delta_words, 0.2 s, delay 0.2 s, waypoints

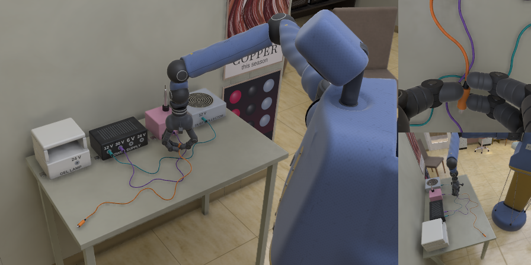R -61 1197 1631, 0 100 -1, -100 0 -4, 3, tips 0 -13 157, 15 12 160, -15 13 160. Base. Camera 1257, 1 56 83, 100 -2 0

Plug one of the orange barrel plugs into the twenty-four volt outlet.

R left 90 down 10 away 10 ccw 33 close 3t500513492i500489494m500487494 B500500500
